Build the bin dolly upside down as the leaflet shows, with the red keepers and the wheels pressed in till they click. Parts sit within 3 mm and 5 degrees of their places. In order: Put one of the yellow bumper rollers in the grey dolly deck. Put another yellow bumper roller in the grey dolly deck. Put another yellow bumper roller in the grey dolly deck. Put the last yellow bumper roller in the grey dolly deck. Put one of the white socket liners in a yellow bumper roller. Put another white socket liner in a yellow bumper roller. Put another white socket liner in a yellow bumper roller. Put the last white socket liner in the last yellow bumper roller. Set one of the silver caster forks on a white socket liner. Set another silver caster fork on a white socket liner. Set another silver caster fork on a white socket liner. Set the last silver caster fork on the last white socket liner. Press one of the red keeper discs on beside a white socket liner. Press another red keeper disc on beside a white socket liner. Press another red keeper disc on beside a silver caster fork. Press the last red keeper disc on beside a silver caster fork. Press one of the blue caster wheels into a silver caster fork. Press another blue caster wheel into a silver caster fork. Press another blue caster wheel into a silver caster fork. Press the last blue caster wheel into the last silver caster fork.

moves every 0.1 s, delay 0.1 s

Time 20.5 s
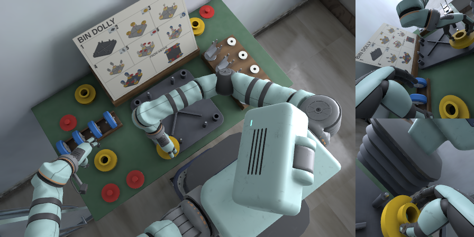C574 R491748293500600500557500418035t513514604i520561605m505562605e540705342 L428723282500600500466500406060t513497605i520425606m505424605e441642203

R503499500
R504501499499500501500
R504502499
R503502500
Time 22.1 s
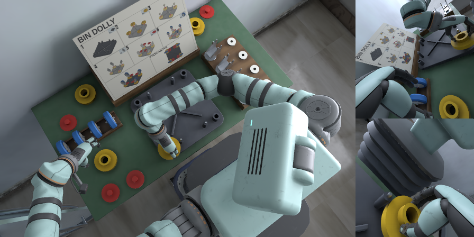C574 R492751293499600499557499418035t512514604i519561605m506563605e542708342 L428723282500600500466500406060t513497605i520425606m505424605e441642203

R501498500
hold
L502497500501500500500
L503495504504500500500
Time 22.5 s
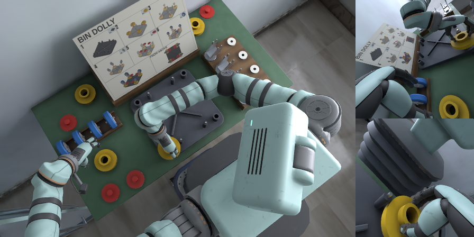C574 R492751293499600499557499418035t512514604i519561605m506563605e542708342 L428723283500600500466500406060t513497605i520425606m505424605e441642203

L504493510508501500500e499505497
L504491514512501501500e498507497
L503488519516501502500e498508494
Rt503527493i499487497 L502484521519499502500e497512493
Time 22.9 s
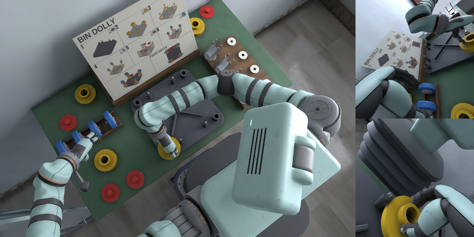C574 R492751293499600499557500418035t512514604i519561605m506563605e542708342 L429719290499598518464516408060t513497605i520425606m505424605e440645202

L498482522521497504500e497514491
L493481521521494506500e497516490
L488482517519491508500e498518489
L484485513516488509500e498520489
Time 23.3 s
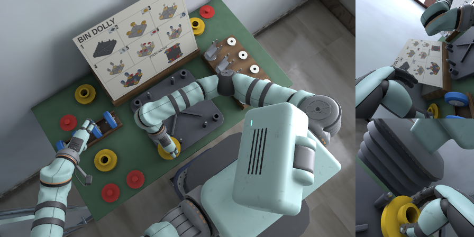C574 R492751293499600499557499418035t512514604i519561605m506563605e542708342 L424712300488588546469541414060t513497605i520425606m505424605e439651198

L482489507511486509500e498521488
L482496500506485508500
R502498500 L485503494500487507500e500522488
L490512489493489505500e500521491
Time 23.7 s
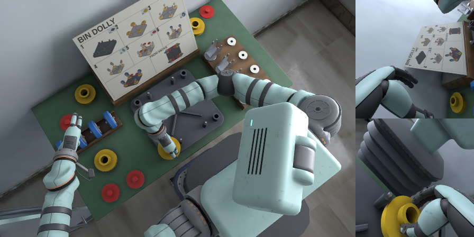C574 R492751293499600499557499418035t512514604i519561605m506563605e542708342 L416710302469581550481547414060t513497605i520425606m505424605e438658194

Rt504526493i499488497m499486495 L497517485488493502500e501522490
L504519483486498499500e501520493
L510520482484501496500e501518494
L513517483483504493500e500516496
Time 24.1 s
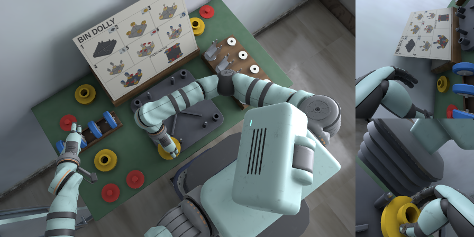C574 R492751293499600499557499418035t513514604i520561605m506562605e542708342 L415719295465588532487529405060t513497605i520425606m505424605e439667190

Rt502528492i499487497 L516512484483507491500e499513499
L517507485484508489500e498511501
L516502486486508487500e497510504
L515498488489509487500e496508505
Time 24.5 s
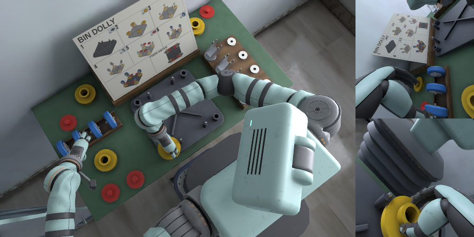C574 R492751294499600499557499418035t513514604i520561605m506562605e542708342 L421725287481597512480508402060t513497605i520425606m505424605e439674189

L514495490491509489500e497506504
Rt503527493 L512493492493508491500e497505504
L509493494495506493500e497504505
L506495496497504496500e498502503
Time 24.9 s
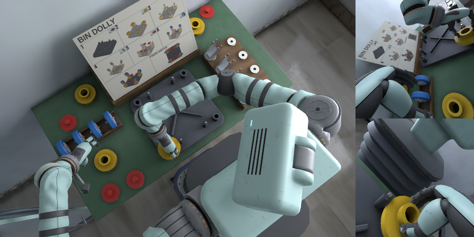C574 R492751293499600499557499418035t513514604i521561605m506562605e542708342 L427723283498600502468501405060t513497605i520425606m505424605e438676191

Le499501502
hold
L502498499
hold
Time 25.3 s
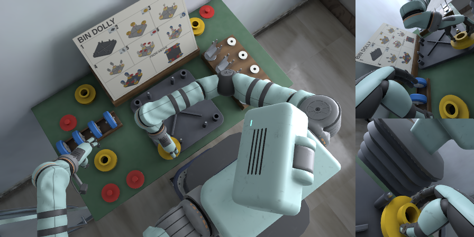C574 R492751293499600499557499418035t513514604i521561605m506562605e542708342 L428723282500600500466500406060t513497605i520425606m505424605e437677191

Rt504526493i498488497
hold
hold
L502498500
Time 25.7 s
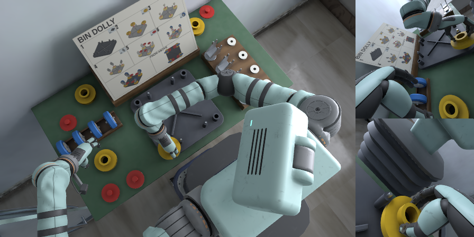C574 R492751293499600499557499418035t514514604i520561605m506562605e542708342 L428723282500600500466500406060t513497605i520425606m505424605e437677191

L503498500
Rt503527493i498487497
hold
hold
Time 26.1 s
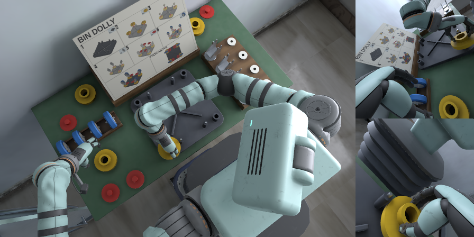C574 R492751293499600499557499418035t514514604i520561605m506562605e542708342 L428723282500600500466500406060t513497605i520425606m505424605e437677191

R502507500 L501504500500499500500
R502515500500500499500 L501511500500497500500
R502516500 L501522501500492500500
R502513500500500499500t502521495i499490498m500490497e499503497 L501532502500488500500
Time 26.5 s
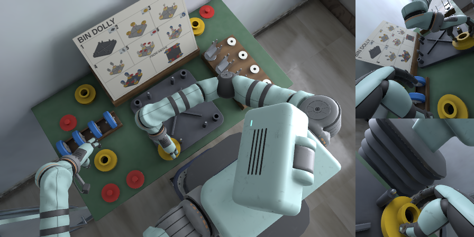C574 R492755293500600498557499418035t513514604i520561605m506562605e542710341 L428727282500600500469500405060t513497605i520425606m505424605e437678191

R502507501t501507499i500497499m500496499 L502538502500490500500
R503500501t501500500i500501500m500501500 L502540502501493500500
R504492502500501501500t501499500i500502500m500501500 L502539501
R507484504500503500500t501499500i500502500m500502500 L502535500
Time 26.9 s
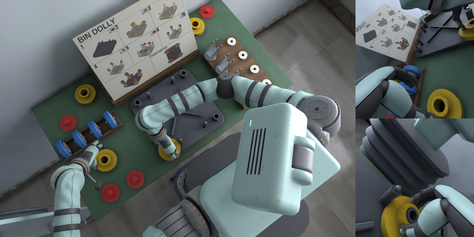C574 R492758293501600498557498418038t512512604i520562605m506563605e542711340 L428745283501600500482501402060t513497605i520425606m505424605e438687191

R517472512500510500500t501498500i500502500m500502500 L502525500
R528462520500516500500t500495500i500506500m500505500 L502515499
R536459526499520500500t500491500i500511500m500510500 L502506500
R540461530499523499500i500511500m500510500
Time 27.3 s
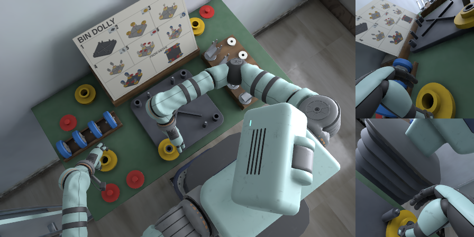C574 R501745300499600499542499409045t513509604i520566605m506567605e550707352 L428755283501600500482501402060t513497605i520425606m505424605e440697192

R541463534500525499500
R541466536500525499500e560485532
R541475540499527499500e568489524
R541485545499529499500e575490517
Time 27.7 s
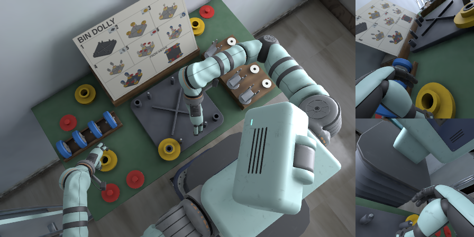C574 R518730316499600499505499400060t513503604i520576605m506576605e574701370 L428755284501600501482501402060t513497605i520425606m505424605e440697192

R539493549500529499500e576490509
R537497552500529499500e573490500
R532499555500530499500t499501500
R527499557500530499500
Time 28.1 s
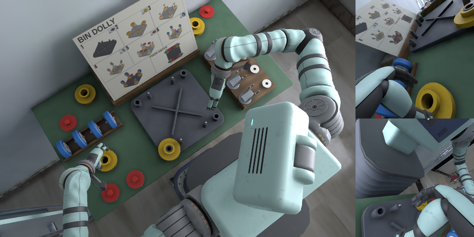C574 R536727341498600499455498411061t513503604i520576605m506576605e615695373 L428755284501600501482501402060t513497605i520425606m505424605e440697192

R522499559500530499500
R516499561501530499500
R510500562501529499500
R504500563501530499500
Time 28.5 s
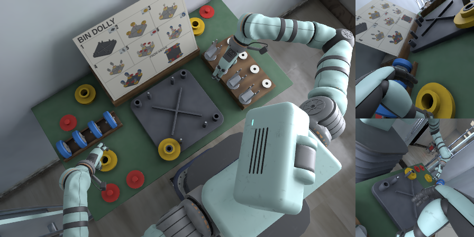C574 R542727364499600499424499435060t512503604i520576605m506576605e628690370 L428755283501600501482501402060t513497605i520425606m505424605e440697192

R498499563501530500500
R493498563501530500500
R488499562501530500500
R484499560501530500500
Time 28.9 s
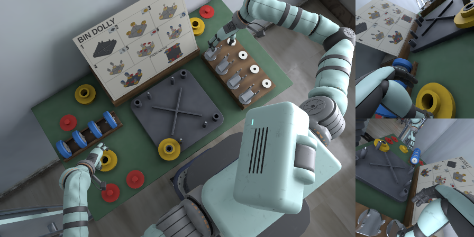C574 R540727392499600499403499475060t512503604i520576605m506576605e629688370 L428755284500600500482501402060t513497605i520425606m505424605e440697192

R479499559501531500500
R476501557501530500500
R473509554502529500500
R472519551502528500500
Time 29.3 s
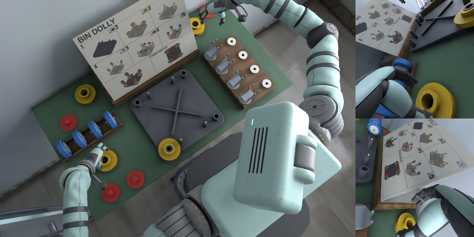C574 R531728418499600498402500520060t512503604i520576605m506576605e616689374 L428755284500600500482500402060t513497605i520425606m505424605e440697192

R474530543502525500500
R478539533502520500500
R486542520502513500500
R493540508502506500500
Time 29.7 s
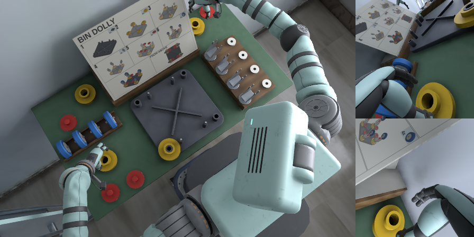C574 R520743436499600499414500551060t512503604i520576605m506576605e596694376 L428755284500600500482500402060t513497605i520425606m505424605e440697192

R498531502 L502498499
R500520499
R500509498
R500502499500500500500
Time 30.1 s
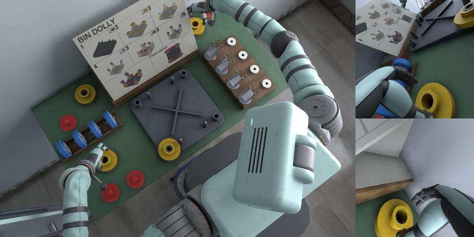C574 R519755437499600500416499554060t512503604i520576605m506576605e590700373 L428755283500600500482501402060t513497605i520425606m505424605e440697192

hold
hold
hold
hold
L501508499499499500500
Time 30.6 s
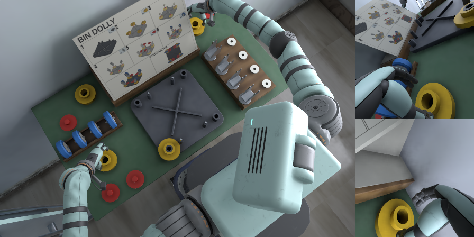C574 R519755437499600500416500554060t512503604i520576605m506576605e589700373 L428755283501600500482501402060t513497605i520425606m505424605e440697192

L500517499t500498500i500502500m500503500
L500516499t500492500i500507500m500508500
L501511499t500489500i500511500m500512500
L501506499500500501500t500489500i500511500m500512500
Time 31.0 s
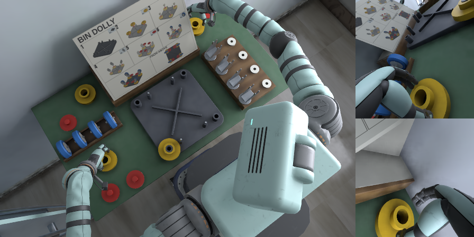C574 R519755437499600500416500554060t512503604i520576605m506576605e589700373 L428762283501600500483500401051t513493605i520429606m505429605e441701193

Lt500490500i500510500m500505500
Lt500502500i500506500m500502500
Lt500497499i500502499m500503499
Lt501486497i499506498m500508497
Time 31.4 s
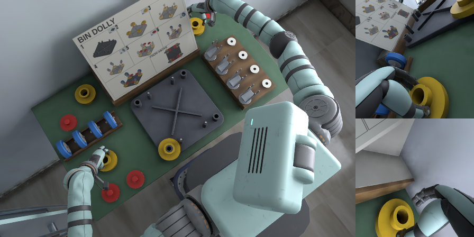C574 R519755437499600500416500554060t512503604i520576605m506576605e589700373 L428763283500600500483500401038t513488605i520438606m505437605e441702193

L501497500t502479496i499507498m500509497
L503491500500501500500
L506484501500503500500t501480496i499510498m500510498
L515474505500509500500i499511498
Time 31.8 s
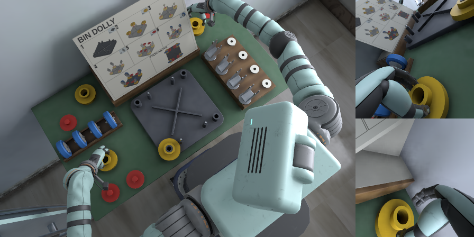C574 R519755437499600500416500554060t512503604i520576605m506576605e589700373 L429761283500600499482499402035t513486604i520438605m505438605e441701193

L525464510500515500500t501478495m500511497
L533462512500520500500t502475493i499512497m500512496
L539465514500523500500t503473492i498514497m500513496e489495518
L544471516500526499500
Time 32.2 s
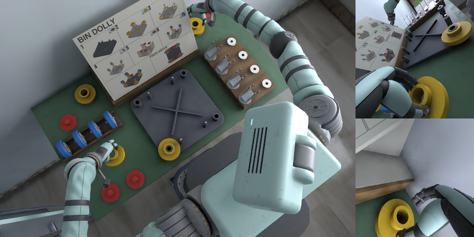C574 R519755437499600500416500554060t512503604i520576605m506576605e589700373 L440747288499600499458499409034t512485604i521438605m505438605e437694195

L546479518500528499500
L549488519500530499500m499514496
L551494519501531499500
L551497519501531499500
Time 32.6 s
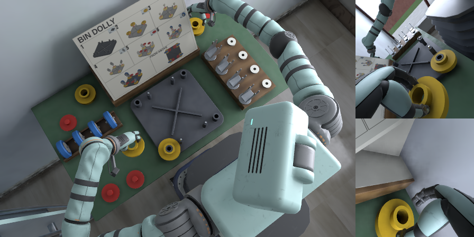C574 R519755437499600500416500554060t512503604i520576605m506576605e589700373 L460740296500600499424499435034t513485604i520438605m505438605e432698209

R501498498 L552498519500531500500
L552497519500530500500
L551497519500530499500t502475493m500513496
L550498519500530499500e515514564
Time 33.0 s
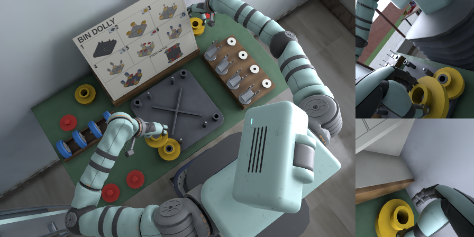C574 R519755437499600500416500554060t512503604i520576605m506576605e589700373 L483740305499600500403499476034t513485604i520438605m505438605e431705233

R501498499 L551498518501530500500
L551498518501530500500
L550498518500530499500
L550497518500530499500t502476494i499513497m500512496
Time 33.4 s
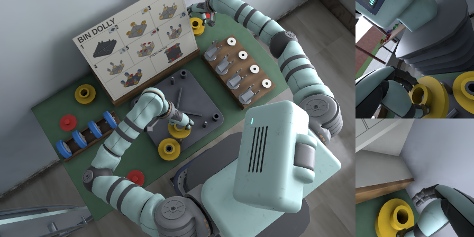C574 R519755437499600500416500554060t512503604i520576605m506576605e589700373 L505740314500600500403500523034t513485604i520438605m505438605e439709262

L550498518501530500500
L549498518501530500500e549494552
L548498517501529499500
L542498514501525499500
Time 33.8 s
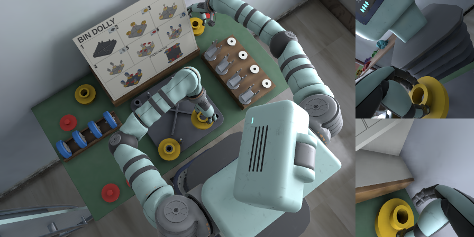C574 R519756437499600500416500554060t512503604i520576605m506576605e589700373 L527740323500600499424500565034t513485604i521438605m505438605e457706288

L532499511501519500500
L518506506501511500500t502477494
L507514501501504499500
L501516499
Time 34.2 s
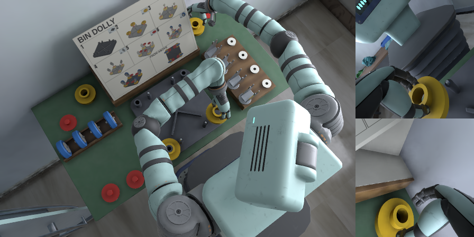C574 R520756437499600500416499554060t512503604i520576605m506576605e589700373 L539742327499600500442500582034t513485604i521438605m505438605e474703299

L499513498t502476494i498513497
L500507498
L500501499
hold
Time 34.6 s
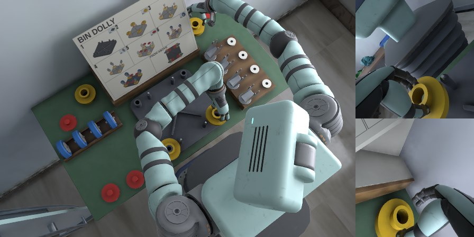C574 R519755437499600500416500554060t512503604i520576605m506576605e589700373 L539748327500600500442500581034t513485604i520438605m505438605e476707298

hold
Lt502475493i498514497m500513496
hold
L499498498
L498498498
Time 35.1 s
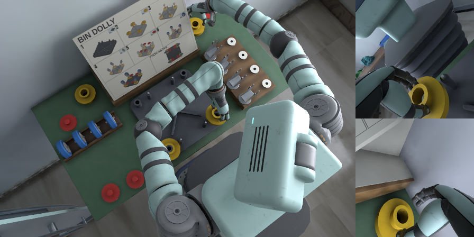C574 R519755437499600500416500554060t512503604i520576605m506576605e589700373 L539747327500600500442500581034t513485604i520438605m505439605e476707298

L498499498
L499499498
Lt502476494i498513497m500512496
hold
L500499498
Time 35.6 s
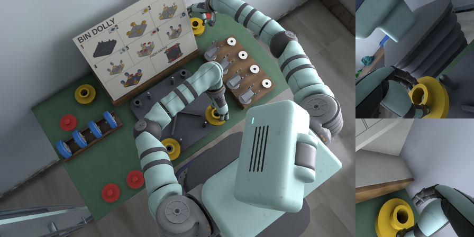C574 R519755437499600500416500554060t512503604i520576605m506576605e589700373 L538748327500600500442500581034t513485604i520438605m505439605e475707298

L502501498500501500500
L503502498499501500500
L501503498
L500503498
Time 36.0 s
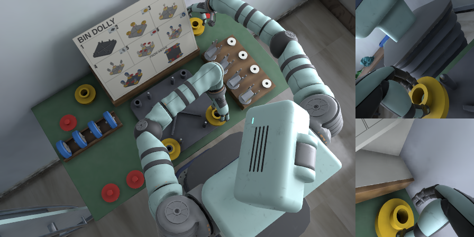C574 R519755437499600500416500554060t512503604i520576605m506576605e589700373 L539749327500600499443501582034t513485604i519438605m505439605e476708298

L500503498
L500502498
hold
hold
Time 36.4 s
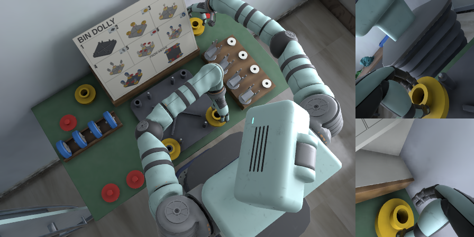C574 R519755437499600500416500554060t512503604i520576605m506576605e589700373 L539751327500600499443501582034t513485604i519438605m505439605e477709297

R498507497 L500507499
R495516497t500503500i500497500m500497500 L500515499t501475494i499513497
R496515498500500499500t500509500i500492500m500492500 L499515498
R499510498t500512500i500488500m500488500 L499512498t500481496i499510498m501509497
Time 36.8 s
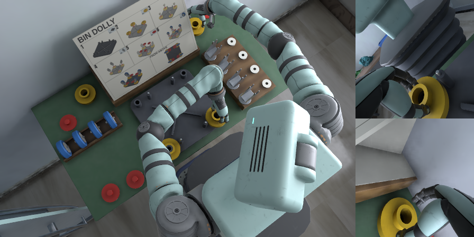C574 R518759437499600500416500554059t512504604i520575605m506575605e587702372 L539754327500600499443501582034t513485604i519438605m505439605e478711296

R500504497t500512500i500488500m500488500 L500506498t500494499i499503499m500503499
R500500497t500502500i500499500m500499500 Lt501500500i500499500m500499500
Rt501508499i500498500m500498499 Lt501501500i500498500
Rt502518496i499493498m499493497 Lt501501500i500498500m500498500
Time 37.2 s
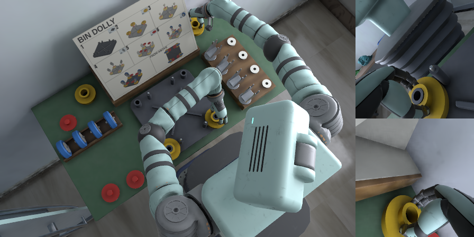C574 R518763437500600500416500554039t512513605i520565606m506564605e584703371 L539758327500600499443501582037t512487604i520438605m505437605e479713295

R500498498t502525493i499488497m499489496 Lt500502500i500498500m500498500
Rt502523494i499488498 Lt500505500i500495500m500494500
Rt502525493i499485497m500486497 Lt500505500i500494500m500494500
Lt500503500
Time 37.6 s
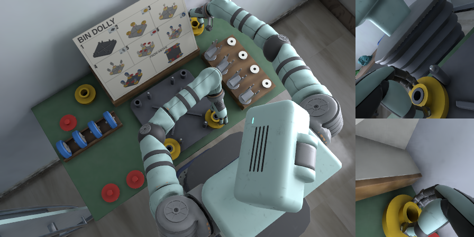C574 R518763437500600500416500554035t513517604i520565605m505564604e584703371 L539758327500600499443501582042t513489605i520434605m505434605e479713295

hold
L500498499t500501500i500497500m500498500
L498493498t500505500i500494500m500494500
L495485496501498500500
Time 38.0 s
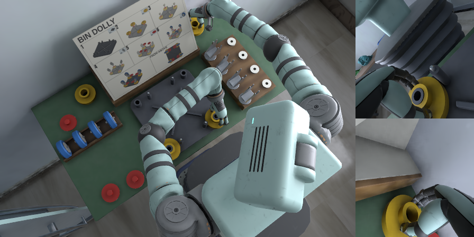C574 R518763437500600500416500554035t513516604i520564605m506563605e584703371 L539758327500600499443501582050t513492605i520429605m505430605e479713295

L485476490500491500500e475496493
R500496498 L474469483500485500500
R500491498 L463473477500479500500
R500483497 L454481474499475500500
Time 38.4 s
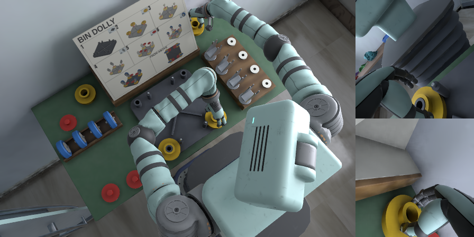C574 R518763437500600500416500554035t513516604i520564605m506563605e584703371 L533748323500600500433500574060t513497605i520424605m505424605e468711292

R501471496 L450489473499473499500e449504449
R504460495 L448496474499472500500e455506441
R511455488500498501500 L447499477499472500500e462502438
R519456479500496500500 L446500480499472500500e468498437
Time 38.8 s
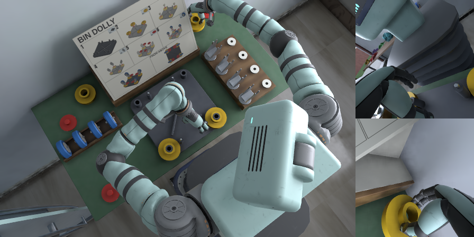C574 R518752436500600500416500554035t513516604i520564605m506563605e591699374 L512743312501600500409501542060t513497605i520424605m505424605e445712270

R524459473500495500500 L445500484499472501500e475494439
R526463468499495500500 L444500488499472501500
R526469462499494500500e543481496 L444499493499472500500
R524478457499493500500e541482493 L444499497500473500500
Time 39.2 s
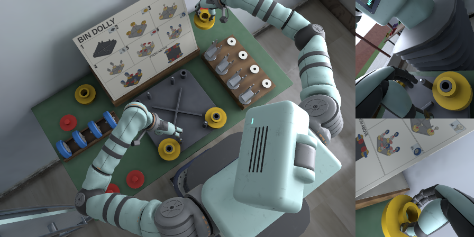C574 R528734426500600501412500548035t513516604i520564605m506563605e610691375 L487743305501600500400501499060t513497605i520424605m505424605e434709242

R519487452499493500500 L444499502500473501500
R512494449499493500500 L444499507500472501500
R499498448499493500500 L445500512500472501500
R486499449499492500500 L446500517500472501500
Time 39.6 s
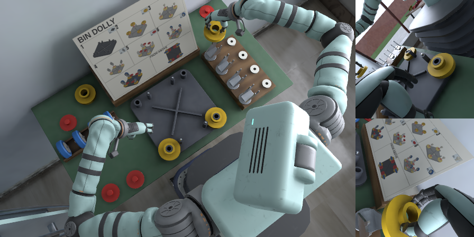C574 R536728405500600501408499539035t513516604i520564605m506563605e627685371 L462743306501600500409501458060t513497605i520424605m505424605e431704226

R474503455499492500500 L448499522500472501500
R466508461499493500500 L450499526500472501500
R463516468499493500500 L453500530500472501500
R462524474499494500500 L455499534500472501500
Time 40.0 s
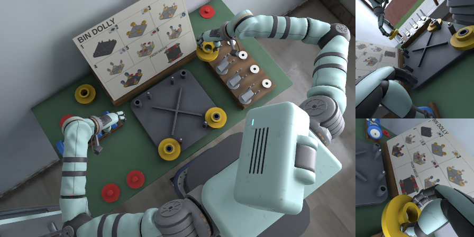C574 R526730386500600501404500529035t513516604i520564605m506563605e622688372 L439744314501600500435500424060t513497605i520424605m505424605e430703227

R463529479499494500500 L458498537501472501500
R466530482500495501500 L461499539501472501500
R473524486500496501500 L463503541500472501500
R482516491500497501500 L466507543500473501500
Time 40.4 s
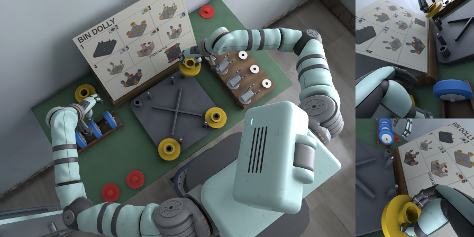C574 R510743376500600500402500520035t513516604i520564605m506563605e606699373 L418744330501600500472500404060t513497605i520424605m505424605e430702238

R492508496 L471516542501474502500
L476523538501477502500
L483520529500483502500
L491514520500489502500
